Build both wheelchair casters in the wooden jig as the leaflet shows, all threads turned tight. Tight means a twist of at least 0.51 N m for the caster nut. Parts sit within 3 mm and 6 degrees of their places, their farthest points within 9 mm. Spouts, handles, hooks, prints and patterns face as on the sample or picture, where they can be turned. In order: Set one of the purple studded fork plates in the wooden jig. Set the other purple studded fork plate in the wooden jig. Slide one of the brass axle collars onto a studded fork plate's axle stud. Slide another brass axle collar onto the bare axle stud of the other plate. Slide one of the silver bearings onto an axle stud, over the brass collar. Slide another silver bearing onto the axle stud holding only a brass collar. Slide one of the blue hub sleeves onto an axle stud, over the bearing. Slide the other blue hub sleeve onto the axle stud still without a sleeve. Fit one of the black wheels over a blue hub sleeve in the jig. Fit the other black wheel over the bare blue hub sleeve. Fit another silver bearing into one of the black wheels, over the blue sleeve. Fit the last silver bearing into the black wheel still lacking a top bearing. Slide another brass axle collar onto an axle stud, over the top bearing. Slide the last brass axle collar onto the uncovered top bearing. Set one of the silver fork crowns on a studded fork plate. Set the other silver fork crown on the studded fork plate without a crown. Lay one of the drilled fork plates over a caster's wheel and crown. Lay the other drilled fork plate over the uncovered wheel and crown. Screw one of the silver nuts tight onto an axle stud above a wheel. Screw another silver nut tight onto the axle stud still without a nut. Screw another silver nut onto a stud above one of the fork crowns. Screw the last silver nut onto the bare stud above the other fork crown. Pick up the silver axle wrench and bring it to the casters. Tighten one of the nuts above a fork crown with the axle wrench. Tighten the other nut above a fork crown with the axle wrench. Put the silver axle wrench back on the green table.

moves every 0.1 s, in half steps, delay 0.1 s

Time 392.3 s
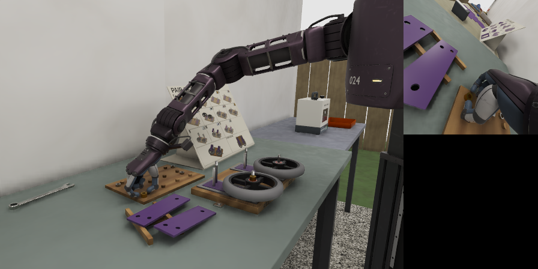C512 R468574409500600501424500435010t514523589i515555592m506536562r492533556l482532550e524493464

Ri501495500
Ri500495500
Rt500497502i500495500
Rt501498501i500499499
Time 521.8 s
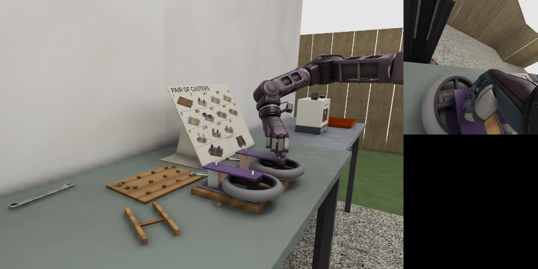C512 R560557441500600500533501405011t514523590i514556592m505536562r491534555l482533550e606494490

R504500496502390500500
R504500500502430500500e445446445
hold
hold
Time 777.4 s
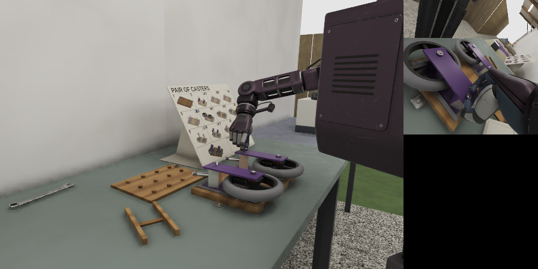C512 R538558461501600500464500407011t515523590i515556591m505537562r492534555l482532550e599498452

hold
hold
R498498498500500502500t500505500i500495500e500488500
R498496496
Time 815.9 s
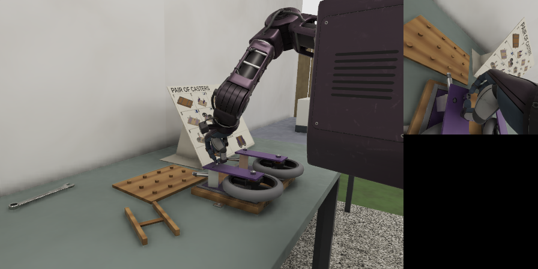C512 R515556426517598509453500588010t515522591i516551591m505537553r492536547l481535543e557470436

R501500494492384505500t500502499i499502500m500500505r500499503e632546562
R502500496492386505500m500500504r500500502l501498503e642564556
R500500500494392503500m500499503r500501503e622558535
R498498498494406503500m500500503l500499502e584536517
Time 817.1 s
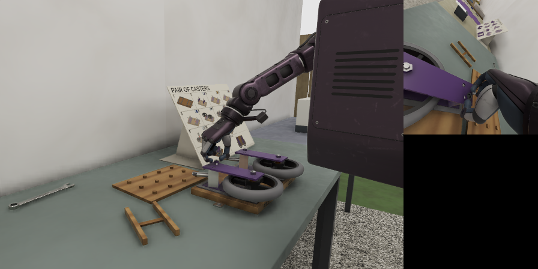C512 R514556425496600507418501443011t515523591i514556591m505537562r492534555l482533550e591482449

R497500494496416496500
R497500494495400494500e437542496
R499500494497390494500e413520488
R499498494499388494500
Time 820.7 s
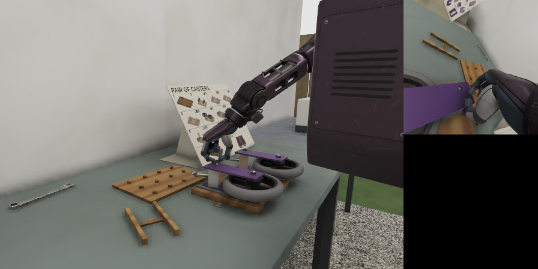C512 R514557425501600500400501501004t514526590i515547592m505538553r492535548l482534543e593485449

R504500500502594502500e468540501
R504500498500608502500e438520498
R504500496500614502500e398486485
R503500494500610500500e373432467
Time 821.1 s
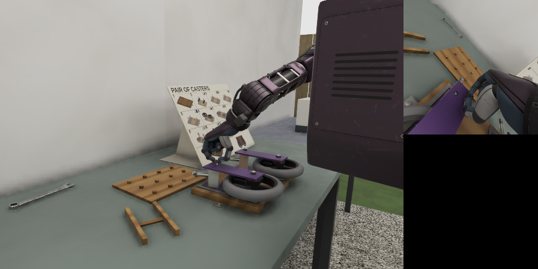C512 R514557426500600500417500556004t515526590i515547592m505538553r492535547l482534543e586490449

R504500496502576500500e398428465
hold
R504500496502508500500
hold
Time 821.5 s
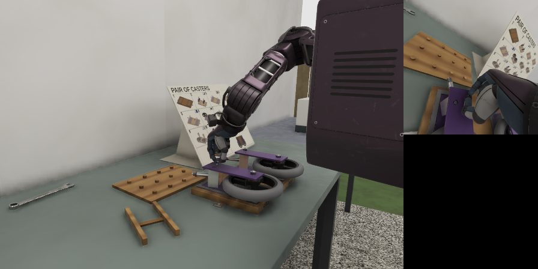C512 R514557425499600500458500591004t515526590i515547592m505538553r492535547l482534543e568480444

R502500496
Rt500503499i501495498r500501500
R502498496t500501500i500499500r500500499e493488495
Rt500498500i500502500r500499500e491484493
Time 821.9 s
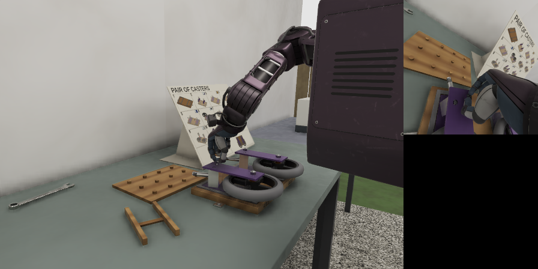C512 R514557426499600500458500591004t516526590i515547592m505538553r492535547l482534543e568480444

Rt500495501i500504500r500499500
R500498496500480500500t499494500i499509499m500499502r500500501l500500501e510486499
R498500498500436498500t499498500i499509499m500499505r500501504l500499503
R496500498500400498500i499506499m500498506r500499504e593514528
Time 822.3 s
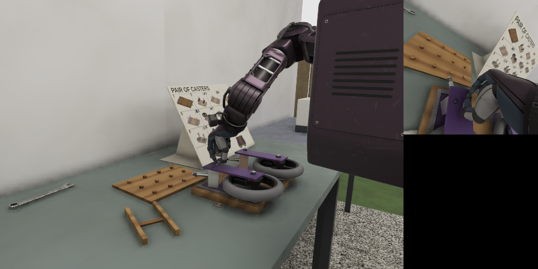C512 R514556425499600500454500589009t516522591i515551592m505538553r492534548l482534543e568477443

R498500498500388500500i500501500m500499506r500499503l501499505e617540534
R498498498500390502500m500500505r500498503e604538523
R498498498500402502500l500500503e567518508
R494498497500416502500r500500502e538502503
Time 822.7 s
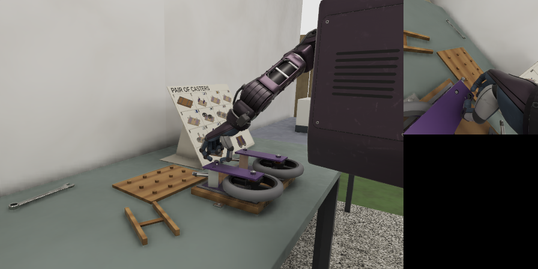C512 R514557425501600500406501535011t515523590i514557592m505536560r492534552l482533548e587481448

R496498496500428502500l500500501e514490499
R498498498500440500500r500500501e496486496
R498500500500446500500r500500501e494490499
R496500498500450502500r500500501e498516502
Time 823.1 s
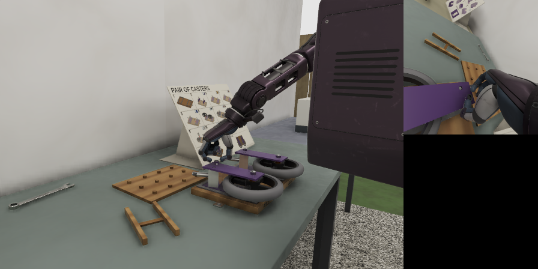C512 R514557425501600500402501483011t515523590i515556592m505537562r492533554l482533550e591480448

R498500496500450502500
R500500496502446500500r500501501
R499498494500438500500
R499500494500424500500
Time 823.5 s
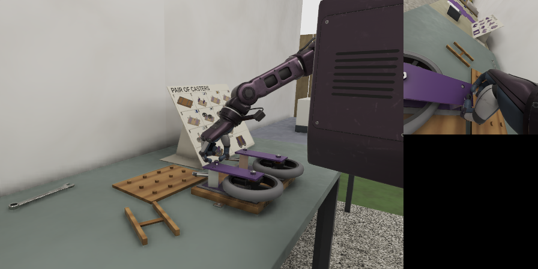C512 R513557425500600501414500449011t515523590i515556592m505537562r492533555l482533550e591485449

R499500494500408500500
R499500494500396500500e435532494
R499500494500388500500e415510488
R499500494502384500500
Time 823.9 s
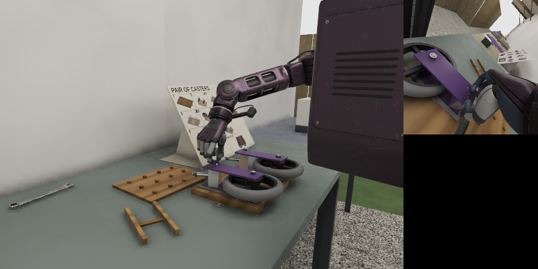C512 R513557424500600500469500405011t515523590i515556592m505537562r492534555l482533550e578495448

R501500494502382500500
R502500496502404500500e400430461
R502498498502448500500
hold
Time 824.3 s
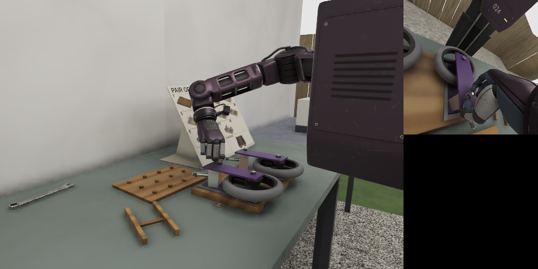C512 R513557423499600500540500408011t515523590i515556592m505537562r492534555l482533550e561487442

R502500500
hold
Rt500505500i501495500
R502498498e498490498
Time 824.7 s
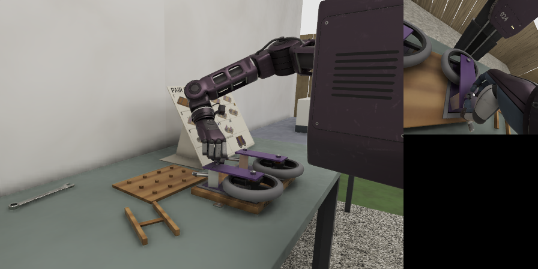C512 R513557424499600500542500409011t515523590i515556592m505537562r492534555l482533550e561487442

R504498498500500498500i500495500e500490498
R504498500i500495500
R502500498t500497500i500495500
Ri501495500
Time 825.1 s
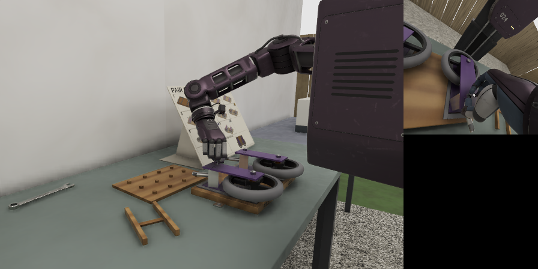C512 R514557424500600500542500409004t515527591i515550592m505537562r492534555l482533550e560485442

Rt500499500i500499499
Rt500503499i500497498r500500499
R500500498502506500500t501506498i501496497m500500497r500500497l500500498
R500500500502542500500t501504498i501497498
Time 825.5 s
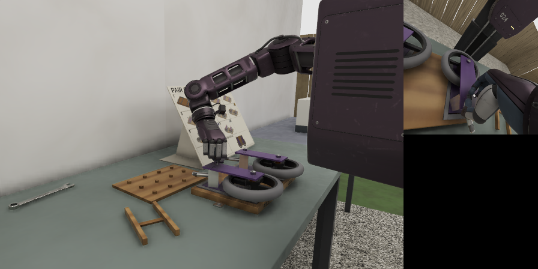C512 R514557424500600500542500409004t515525590i515548592m506537562r492534555l482533550e560486442

R498500500500584500500t500504499i501495498
R498500500500610502500t501505499m500500497r500500498l501500498e595512534
R500500502500616502500i501494497r500500498e601512529
R500500502500614500500t501506498i501493497m500500497r500500498l501501498e594500520
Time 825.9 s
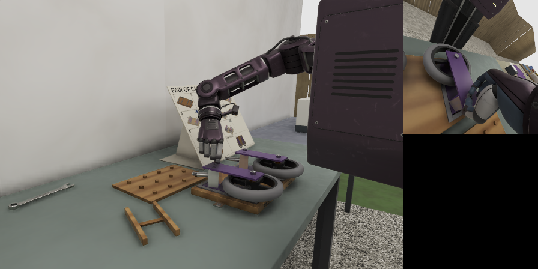C512 R514557424500600501495501400003t514527590i516548592m506537559r492534552l482533548e572486446

R498502502500608500500
R500500500500596500500t501506497i501492496m500500498r499500498l500500498
R500502500500580502500e530462497
R500502500500566502500m500500498r500500498l500500498e516460495
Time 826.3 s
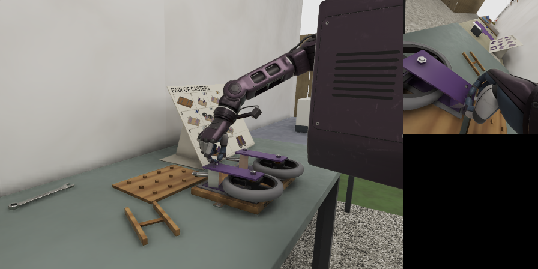C512 R514557425501600501427501431003t515527590i515548592m506537556r492534550l483534545e586482448

R500502502500558502500e495448488
R502500500500548500500e483448485
R502500498498542498500m500501499r500501499l500501499
R502502496498544498500
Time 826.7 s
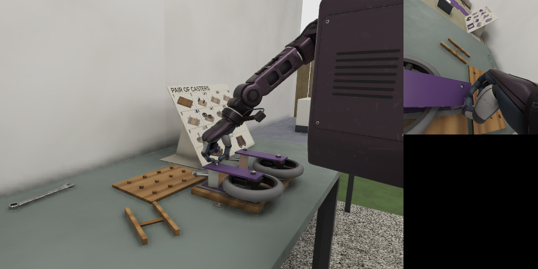C512 R514557425500600501405501467003t515527590i515548592m506537554r492534548l482534544e586472446

R502502498500550500500
R502502500502562502500
R502500500502576500500t501506498r499501499
R504500500502588500500e486552505
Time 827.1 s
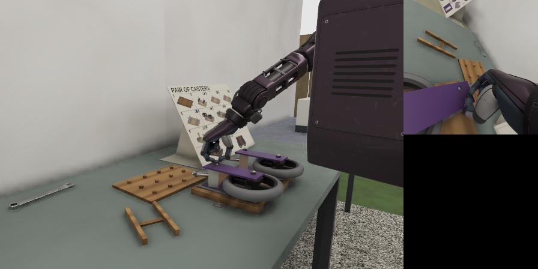C512 R514557425501600500400501502003t514527590i515548592m506538553r492535548l482535543e591482449

R504502500502602500500e452532500
R504502498502612500500e411498490
R504502496500616500500e381460475
R504500498502592500500e388438464
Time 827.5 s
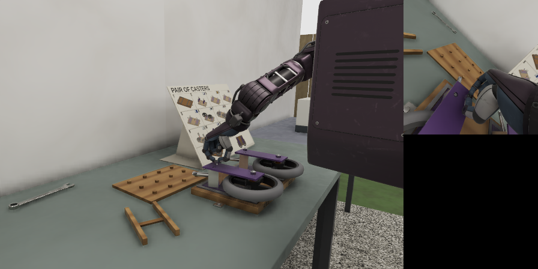C512 R514557425500600499425501566003t515527590i515548592m506538553r491535547l482535543e583488449

R504500498504548500500
hold
hold
R502500498500500498500
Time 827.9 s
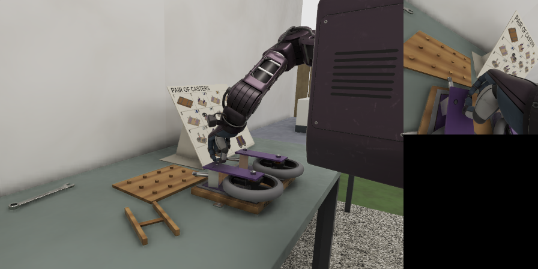C512 R514557425499600500458500591003t515527590i515548592m506538553r491535547l482535543e569480444

hold
hold
Rt500505498i501493496e496490496
R502498498t500502500i500498499
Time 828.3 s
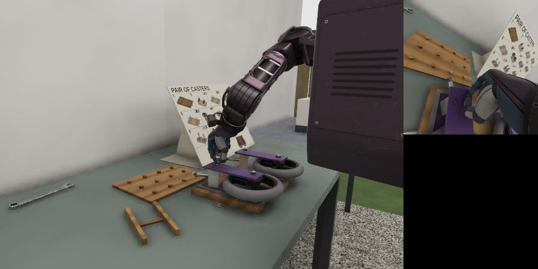C512 R515557426500600500458500591003t515527590i515548592m506538553r491535547l482535543e568480444

Rt500499500i500501500e493488495
R500498498502492500500t500496500i500503500
R498500498500454500500t499494500i499506500e531484505
R498500498500412500500t499496500i499508499m500499504r500500503l500500502e578500521
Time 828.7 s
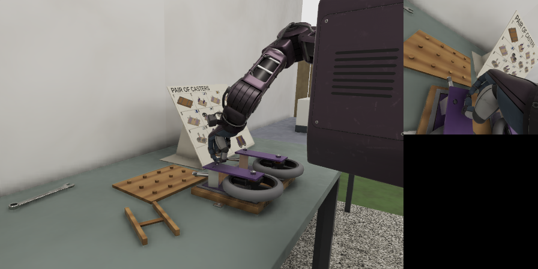C512 R515556426500600500456500590005t515526590i515549592m506538553r491535547l482535543e568477443

R498498498500390500500t499499500i499505499m500499506r500499503l500499503e609530530
R498498498500388500500t500501500m500499506r500499506l501498505e609540526
R496500500500398500500m500500505l500499503e577524513
R496500496500410500500m500500504l500500503e551508505
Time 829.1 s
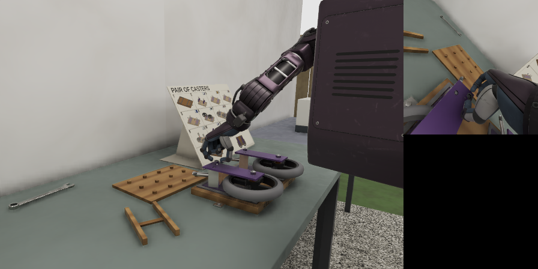C512 R514557426501600500406501533010t514523590i514556591m506536559r491534552l482533547e589481448

R496498496498424502500r500500502l500500501e524496500
R496498498498436502500r500500502l501499502e506486497
R498498498500444502500e498488498
R498500498502448500500e500506502
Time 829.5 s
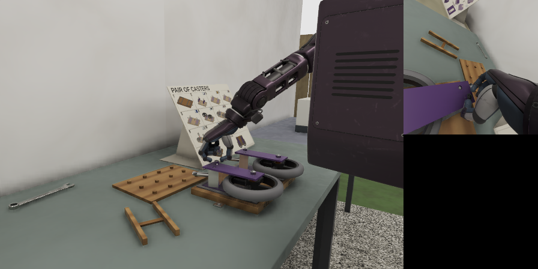C512 R514557425501600500402501482010t514523590i514556591m506536562r491534554l482533549e591480448

R498500496500450500500e507528505
R498500496500448500500
R500500496500440500500
R499498494500430500500
